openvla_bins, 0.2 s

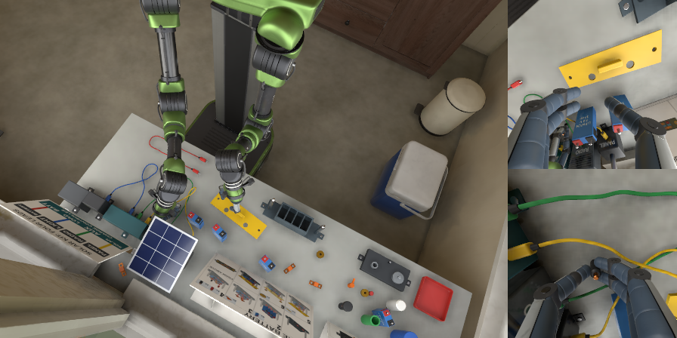R -330 179 1392, -5 37 93, 64 -70 32, 4, tips 0 -10 146, 12 11 146, -12 12 147. L -94 123 1332, -21 41 89, 46 84 -28, 34, tips 0 26 146, 12 -25 147, -12 -25 147. Base. Camera 2175, 8 -35 -93

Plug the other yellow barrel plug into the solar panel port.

128 128 128 128 128 128 0 128 126 129 128 129 129 128 131 130 128 128 128 128 128 128 69 128 128 128 128 128 128 128 128 128 128 128 128
